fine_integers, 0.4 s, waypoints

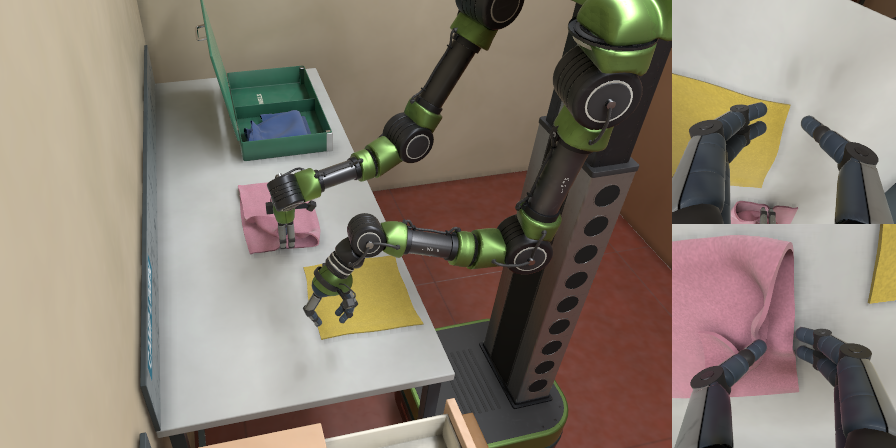R 592 -189 832, -1 -5 -100, 5 100 -6, 32, tips 0 -28 146, 12 21 147, -12 21 147. L 552 163 888, 5 1 -100, 98 17 5, 37, tips 0 28 146, 12 -27 147, -12 -27 147. Base. Camera 769 1068 1953, -19 -74 -65, -97 24 1
59212,-18858,83184,-737,-31344,864,3200,0,-2818,14625,1152,2093,14695,-1151,2091,14677,55168,16308,88786,20051,23735,583,3743,0,2781,14566,1152,-2673,14697,-1151,-2670,14675,0,0,0

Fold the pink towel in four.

59276,-16611,83402,-741,-31398,-548,2468,0,-2344,14509,1152,1731,14534,-1151,1779,14516,55172,16326,88782,20049,23732,582,3727,0,2791,14564,1151,-2688,14694,-1151,-2649,14670,2,-16,-1
